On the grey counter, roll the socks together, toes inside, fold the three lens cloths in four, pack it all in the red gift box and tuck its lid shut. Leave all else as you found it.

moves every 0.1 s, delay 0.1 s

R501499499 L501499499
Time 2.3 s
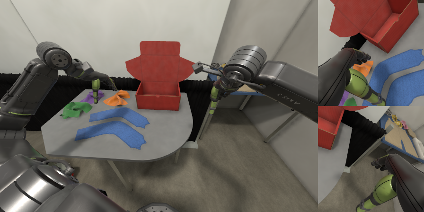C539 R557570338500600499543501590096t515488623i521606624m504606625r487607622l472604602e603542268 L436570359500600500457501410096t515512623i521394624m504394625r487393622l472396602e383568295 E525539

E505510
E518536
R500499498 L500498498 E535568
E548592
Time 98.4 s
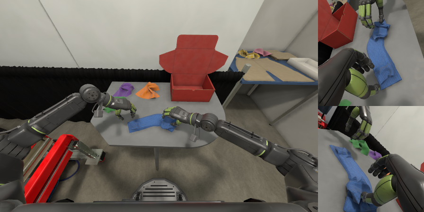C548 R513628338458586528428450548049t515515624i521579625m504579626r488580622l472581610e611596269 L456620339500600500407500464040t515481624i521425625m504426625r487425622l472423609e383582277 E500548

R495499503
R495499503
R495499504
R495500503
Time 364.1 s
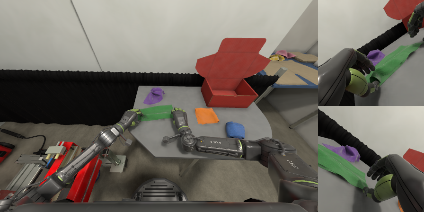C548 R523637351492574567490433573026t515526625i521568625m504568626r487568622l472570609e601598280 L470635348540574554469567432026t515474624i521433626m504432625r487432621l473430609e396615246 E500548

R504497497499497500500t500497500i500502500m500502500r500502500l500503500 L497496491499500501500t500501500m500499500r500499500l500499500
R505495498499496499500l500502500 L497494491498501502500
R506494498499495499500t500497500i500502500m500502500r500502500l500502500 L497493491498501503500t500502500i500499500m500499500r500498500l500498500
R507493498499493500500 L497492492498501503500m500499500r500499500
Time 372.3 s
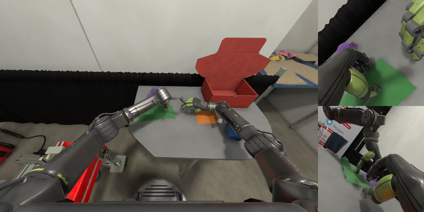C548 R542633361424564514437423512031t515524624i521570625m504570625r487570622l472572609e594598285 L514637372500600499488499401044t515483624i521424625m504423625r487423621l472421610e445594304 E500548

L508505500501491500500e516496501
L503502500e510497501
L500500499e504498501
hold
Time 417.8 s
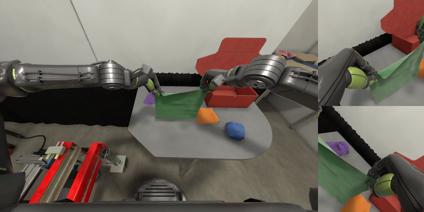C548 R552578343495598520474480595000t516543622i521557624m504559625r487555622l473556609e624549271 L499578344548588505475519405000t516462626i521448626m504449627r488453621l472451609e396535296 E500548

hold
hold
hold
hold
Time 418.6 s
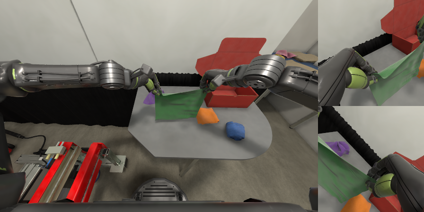C548 R552578343495598520474480595000t516543622i521557624m504559625r487555622l473556609e624549271 L499578344548588505475519405000t516462626i521448626m504449627r488453621l472451609e396535296 E500548

hold
hold
hold
hold
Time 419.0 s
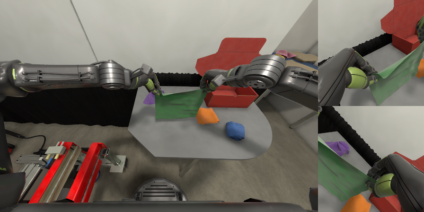C548 R552578343495598520474480595000t516543622i521557624m504559625r487555622l473556609e624549271 L499578344548588505475519405000t516462626i521448626m504449627r488453621l472451609e396535296 E500548

hold
hold
hold
hold
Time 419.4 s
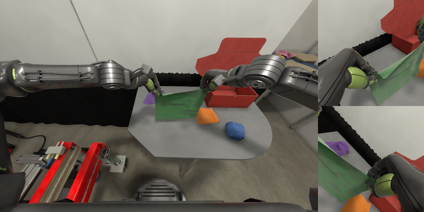C548 R552578343495598520474480595000t516543622i521557624m504559625r487555622l473556609e624549271 L499578344548588505475519405000t516462626i521448626m504449627r488453621l472451609e396535297 E500548

hold
hold
hold
R499499506500502500500 L499499506500499499500
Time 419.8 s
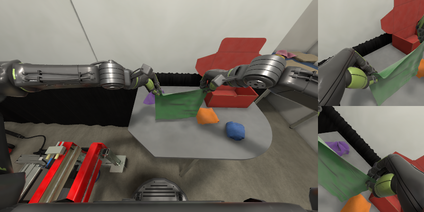C548 R552578343495598520474480595000t516543622i521557624m504559625r487555622l473556609e624549271 L499578344548588505475519405000t516462626i521448626m504449627r488453621l472451609e396535297 E500548

R499499513500503500500 L499500513499498497500
R499501519500503500500e493496512 L498502519499498496500
R499502522500504499500e492496514 L498502522500497495500
R500502521501505499500e491500515 L498503521500497495500e503506504
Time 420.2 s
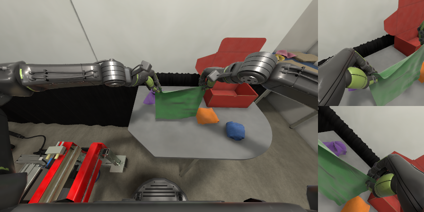C548 R552579350496598519478480596000t516543622i521557624m504559625r487555622l473556609e622549274 L499579350551586505479519404000t516462626i521448626m504449627r488453621l472451609e396536297 E500548

R499502519501504500500 L498504519500498495500
R499503516501503501500 L498505516500498496500
R500506514500503500500 L498506513500498496500
R500506511500503500500 L499506510500499495500
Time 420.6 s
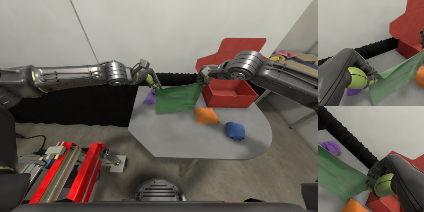C548 R552581358497598520484480597000t516543622i521557624m504559625r487555622l473556609e619550279 L499581358557582506483519403000t516462626i521448626m504449627r488453621l472451609e397540299 E500548

R500507508501502500500 L498507508500499495500
R499507505501501500500 L498507505500499496500
R499507502501501500500 L499508502501499496500
R499510499502501500500 L499511499502500496500
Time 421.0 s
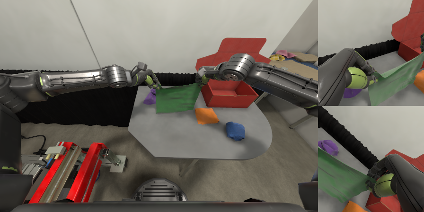C548 R552584362497598521486479597000t516543622i521557624m504559625r487555622l473556609e618551282 L499584362562578507486520403000t516462626i521448626m504449627r488453621l472451609e397544299 E500548

R500513497503500500500 L499514497503500497500
R500515494505500501500 L499515495505500497500
R500515492506500501500 L499515493506501497500
R500513490506500501500i499494498 L499513490505501498500
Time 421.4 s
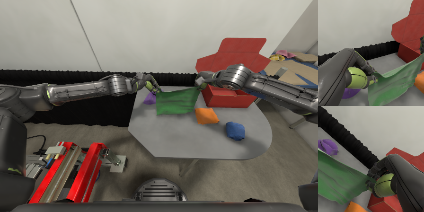C548 R552590361497596526487474596000t516543622i521557624m504559625r487555622l473556609e619554280 L499591361566574511487526404000t516462626i521448626m504449627r488453621l472451609e395553298 E500548

R499510487505500501500 L499510487505500499500
R500509485504500501500 L499509485505500499500
R500509484504500500500 L500509483504500500500e496515494
R500509484 L500509484e496510495
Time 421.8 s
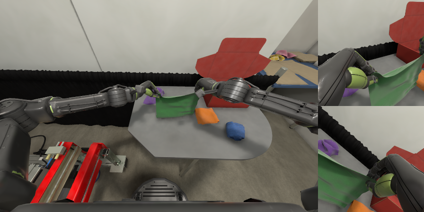C548 R552596355496594534487466593000t515543622i521557624m504559625r487555622l473556609e622559275 L498596355567572517487534407000t516462626i521448626m504449627r488453621l472451609e392564295 E500548

R500509485 L500509485e496509495
R500509487 L500509486e497510495
R499509487 L500510486e497510495
R499509486 L499510486e497511494
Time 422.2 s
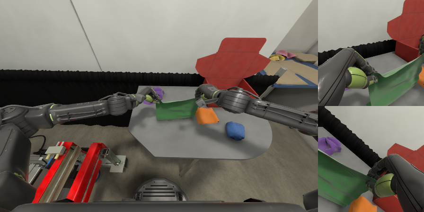C548 R552600350496594534487466593000t515543622i521557624m504559625r487555622l473556609e623560272 L499600350567572517487534407000t516462626i521448626m504449627r488453621l472451609e391567293 E500548

R500510486 L499510486e499510495
R500510487499500500500 L500510487
R500511487 L500511487499500501500
R499511488498500500500 L500511488498500501500
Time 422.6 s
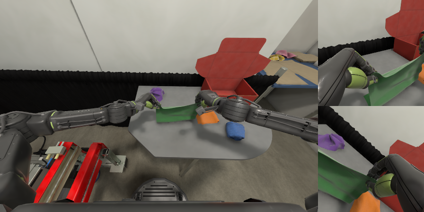C548 R552605344496594533487467593000t515543622i521557624m504559625r487555622l473556609e625562269 L498605344567573517487533407000t516462626i521448626m504449627r488453621l472451609e390573291 E500548

R500511489497500500500 L500511488497500502500
R500511488497500499500 L500511488497499502500
R499511488497500499500 L500511488497499502500
R499511489496500499500e500498501 L500511488496500502500
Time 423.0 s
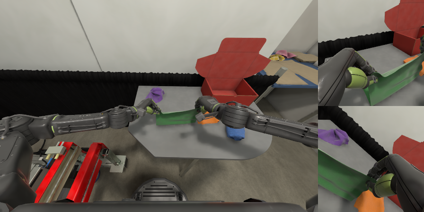C548 R552610340497595530487470595000t515543622i521557624m504559625r487555622l473556609e625563268 L499610340565575514487529405000t516462626i521448626m504449627r488453621l472451609e390574290 E500548

R500511489495500500500 L500511489496500502500
R500511490495500500500 L500511489496500502500
R499513489495500499500 L500512489495500502500
R499512490494500499500 L500512489494500502500e502497503
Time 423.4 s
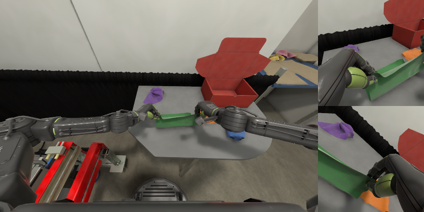C548 R552616335497597522487478597000t515543622i521557624m504559625r487555622l473556609e625563268 L499616335562578509486522403000t516462626i521448626m504449627r488453621l472451609e391576290 E500548

R499511491494500499500 L499511490494500503500
R499509493495500499500 L499508492495500502500
R500506494496500499500 L500506494496500501500
R500503496
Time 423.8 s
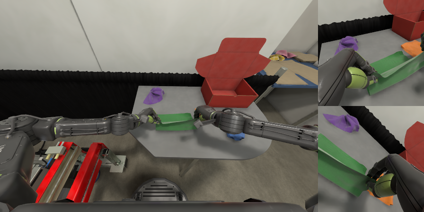C548 R552620331498599514487486598000t515543622i521557624m504559625r487555622l473556609e625564268 L499620331560580503486514402000t516462626i521448626m504449627r488453621l472451609e391575291 E500548

hold
hold
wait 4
R499499502497501500500 L499499502497499501500
R499499504493502499500 L499500504494497502500
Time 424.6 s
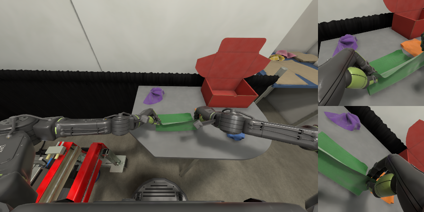C548 R552621331498599514487486598000t515543622i521557624m504559625r487555622l473556609e625564268 L499621331560580502486514402000t516462626i521448626m504449627r488453621l472451609e391575291 E500548

R498499508490503499500 L499500507491496502500
R497500510488503499500 L499501510488496502500
R498501512487503498500 L499501512487497503500
R498502512487502498500 L499502512487498503500
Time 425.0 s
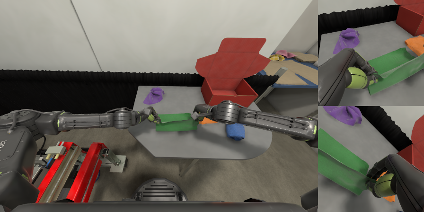C548 R552621334500600500491500600000t515543622i521557624m504559625r487555622l473556609e622563275 L498621334557582495490500400000t516462626i521448626m504449627r488453621l472451609e394571295 E500548

R498502513487501499500 L499502512487498503500
R499503514487501499500 L500503513487499503500e512483513
R499505516487501499500 L500504515487500503500e514484513
R499507517487500499500 L499506516487500502500e515488512
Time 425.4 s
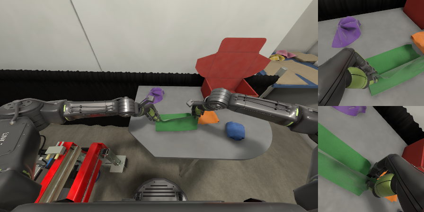C548 R551623340501597478493522597000t516544622i521558625m504558625r487555622l473556609e614562285 L498623340553582478493478403000t516462626i521448626m504449627r488453621l472451609e400563301 E500548

R499508518487500499500 L499507516487501502500e516494511
R499509517488500499500 L500508516487501503500
R500509516489500499500 L500508515488501503500
R500511515488500499500 L500510513489500503500
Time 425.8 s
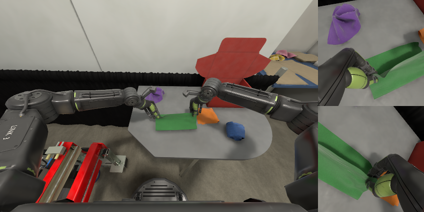C548 R551626346502592461494539592000t516544622i521558625m504558624r487555622l473556609e608562291 L498626346550578464493461408000t516462626i521448626m504449627r488453621l472451609e406562305 E500548

R499512514489500499500 L500511512489500502500
R499513513490500499500 L500511511490501502500
R499514511491500499500 L499512509491502503500
R499513509493500499500 L500512508493502503500
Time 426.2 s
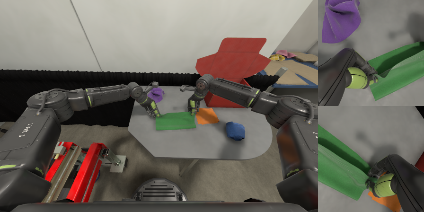C548 R551632352503584446494554584000t516544622i521558625m504558624r487555622l473556609e599565299 L498631351547573450494446416000t516462626i521448626m504449627r488453621l472451609e414565308 E500548

R500510507495500499500 L500509506495501503500
R500507504497500499500 L500506503497501502500
R500503501 L500502500
hold
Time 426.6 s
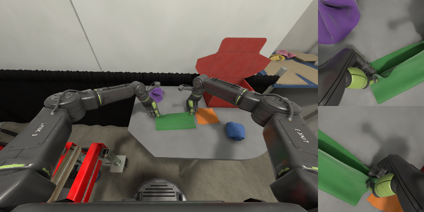C548 R551637355504579439495562579000t516544622i521558625m504558624r487555622l473556609e591568303 L498635354543570443494439421000t516462626i521448626m504449627r488453621l472451609e421568310 E500548

L499499499500500500500
R500499499500500500500
hold
R499499499
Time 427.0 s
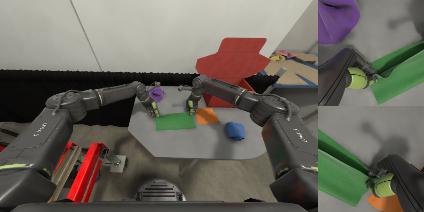C548 R551637356504579439495561579000t516544622i521558625m504558624r487555622l473556609e591568303 L498635354543570443494439421000t516462626i521448626m504449627r488453621l472451609e422569310 E500548

hold
hold
R500500501 L499500501
R500501503 L499501503
R499502504 L500502503
